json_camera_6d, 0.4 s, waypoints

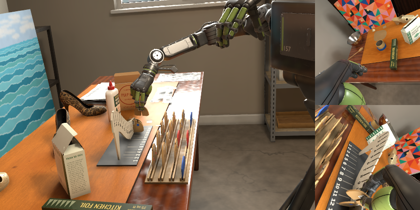R -68 7 1566, -15 94 31, -41 22 -88, 0, tips 15 39 124, 24 54 125, 6 54 125, -10 43 56, -22 42 51. L 203 -161 897, 8 95 31, 92 -19 34, 96, tips 15 12 123, 21 -106 124, 4 -106 125, -13 -107 122, -28 -104 102. Base. Camera 625, -8 -95 -31
{"right": {"position": [-0.068, 0.007, 1.566], "rotation": [0.899, 0.263, -0.351, -0.411, 0.223, -0.884], "gripper": 0.000, "thumb": [0.015, 0.039, 0.124], "index": [0.024, 0.054, 0.125], "middle": [0.006, 0.054, 0.125], "ring": [-0.010, 0.043, 0.056], "little": [-0.022, 0.042, 0.051]}, "left": {"position": [0.203, -0.161, 0.897], "rotation": [-0.381, -0.257, 0.888, 0.921, -0.192, 0.340], "gripper": 0.096, "thumb": [0.015, 0.012, 0.123], "index": [0.021, -0.106, 0.124], "middle": [0.004, -0.106, 0.125], "ring": [-0.013, -0.107, 0.122], "little": [-0.028, -0.104, 0.102]}, "base": [0.000, 0.000, 0.000]}

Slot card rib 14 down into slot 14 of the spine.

{"right": {"position": [-0.101, 0.000, 1.616], "rotation": [0.977, 0.171, -0.129, -0.168, 0.239, -0.956], "gripper": 0.000, "thumb": [0.016, 0.050, 0.121], "index": [0.022, 0.050, 0.124], "middle": [0.006, 0.049, 0.122], "ring": [-0.010, 0.043, 0.056], "little": [-0.021, 0.042, 0.051]}, "left": {"position": [0.203, -0.161, 0.897], "rotation": [-0.382, -0.258, 0.888, 0.921, -0.193, 0.340], "gripper": 0.096, "thumb": [0.015, 0.012, 0.123], "index": [0.021, -0.106, 0.124], "middle": [0.004, -0.106, 0.125], "ring": [-0.013, -0.107, 0.122], "little": [-0.028, -0.104, 0.102]}, "base": [0.000, 0.000, 0.000]}
